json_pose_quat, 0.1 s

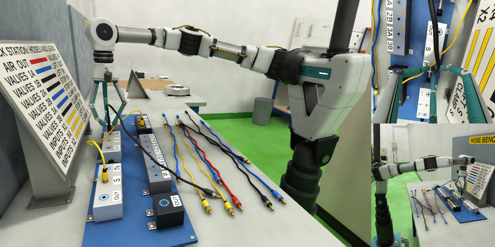R 733 -197 94, -1 0 -100, 94 -35 0, 22, tips 0 -17 200, 15 9 199, -15 9 199. Base. Camera 682 523 354, -29 -89 -35, -96 29 6
{"arm": {"position": [0.733, -0.197, 0.094], "rotation": [0.001, -0.820, -0.572, 0.003], "gripper": 0.022, "thumb": [0.000, -0.017, 0.200], "index": [0.015, 0.009, 0.199], "middle": [-0.015, 0.009, 0.199]}, "base": [0.000, 0.000, 0.000]}

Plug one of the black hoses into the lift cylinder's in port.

{"arm": {"position": [0.733, -0.197, 0.092], "rotation": [0.000, -0.820, -0.572, 0.002], "thumb": [0.000, -0.018, 0.200]}}
